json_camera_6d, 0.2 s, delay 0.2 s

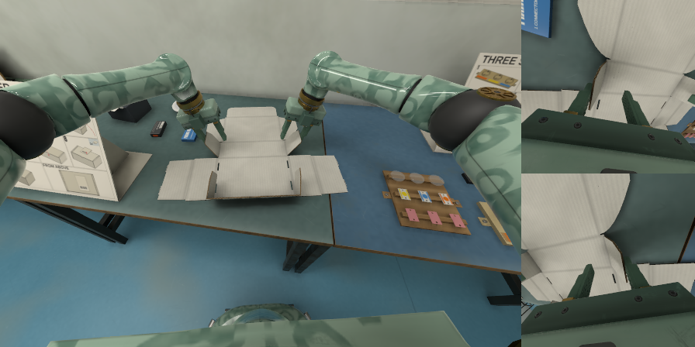R 105 -124 598, -25 60 76, 97 12 22, 53. L -151 -115 588, 27 57 78, 96 -19 -19, 53. Base. Camera 468, 0 -60 -80
{"right": {"position": [0.105, -0.124, 0.598], "rotation": [-0.036, -0.790, 0.612, 0.969, 0.123, 0.215], "gripper": 0.053}, "left": {"position": [-0.151, -0.115, 0.588], "rotation": [-0.045, -0.799, 0.600, 0.963, -0.194, -0.186], "gripper": 0.053}, "base": [0.000, 0.000, 0.000]}

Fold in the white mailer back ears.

{"right": {"position": [0.064, -0.123, 0.598], "rotation": [-0.036, -0.789, 0.613, 0.969, 0.124, 0.216], "gripper": 0.045}, "left": {"position": [-0.110, -0.115, 0.590], "rotation": [-0.045, -0.799, 0.600, 0.963, -0.194, -0.186], "gripper": 0.045}, "base": [0.000, 0.000, 0.000]}
